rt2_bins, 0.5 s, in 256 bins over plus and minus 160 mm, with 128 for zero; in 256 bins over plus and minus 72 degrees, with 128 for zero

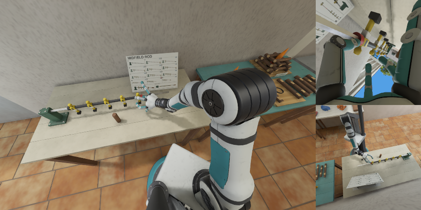R 333 543 960, -2 94 -34, -92 12 37, 60, tips 0 -43 147, 111 -36 131, 21 29 146, -21 29 146, -112 -36 130. Base. Camera 5 215 1564, 48 27 -84, 48 -88 0

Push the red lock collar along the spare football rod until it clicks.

0 144 112 127 128 128 129 172 128 133 127 128 128 128 128 128 128 128 128 128 128 128 128 128 129 128
